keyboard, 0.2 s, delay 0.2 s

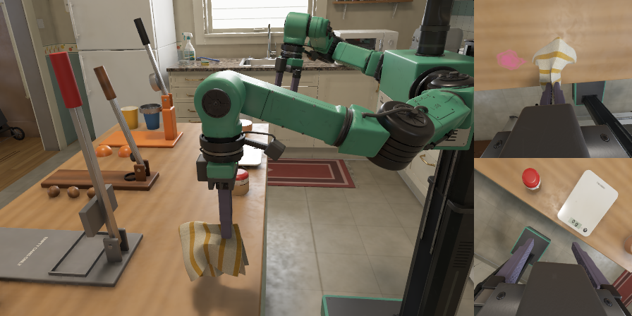R 133 273 1017, -16 98 -8, -38 1 93, 80. L -26 346 482, 0 100 0, 10 0 100, 4. Camera 485, -1 41 91, 100 2 0

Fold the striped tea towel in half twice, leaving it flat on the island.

R> f1 L> x4
